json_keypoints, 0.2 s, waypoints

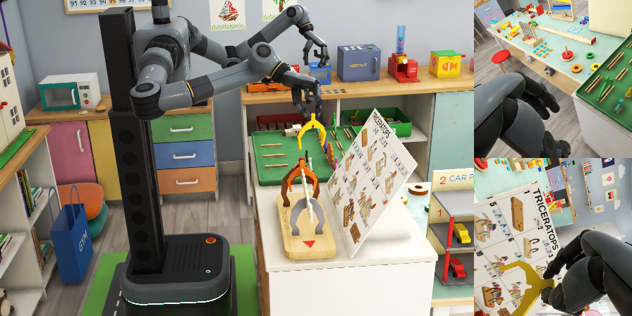R 529 -513 304, 18 -56 -81, 98 11 15, 1, tips 16 34 123, 24 58 125, 6 45 63, -14 43 56. L 633 275 255, -22 -24 -95, -92 36 12, 42, tips 17 -17 124, 26 -76 125, 6 -76 124, -13 -40 66. Base. Camera 344 -1961 814, -2 92 -40, 100 0 -6
{"right": {"points": [506.9, -445.2, 400.7, 518.2, -513.9, 302.3, 539.1, -511.6, 305.5], "thumb": [16.4, 33.8, 122.9], "index": [24.5, 58.2, 124.9], "middle": [5.6, 44.9, 63.5], "ring": [-13.5, 42.5, 56.5]}, "left": {"points": [658.7, 303.7, 368.4, 604.0, 285.9, 258.5, 661.6, 263.3, 251.2], "thumb": [17.0, -17.4, 123.7], "index": [26.2, -76.2, 125.0], "middle": [5.6, -76.3, 124.5], "ring": [-13.1, -40.4, 66.2]}, "base": [0.0, 0.0, 0.000]}

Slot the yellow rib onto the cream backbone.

{"right": {"points": [503.0, -479.7, 406.1, 504.4, -549.5, 308.0, 524.1, -550.7, 311.1], "thumb": [18.7, 41.9, 121.2], "index": [23.5, 48.9, 121.4], "middle": [5.6, 43.9, 64.7], "ring": [-13.4, 42.6, 56.4]}, "left": {"points": [659.4, 304.8, 367.9, 603.9, 286.3, 258.5, 662.1, 263.2, 251.1], "thumb": [16.9, -17.0, 123.7], "index": [26.7, -76.2, 125.0], "middle": [5.6, -76.8, 124.4], "ring": [-13.2, -40.4, 66.3]}, "base": [0.0, 0.0, -0.001]}
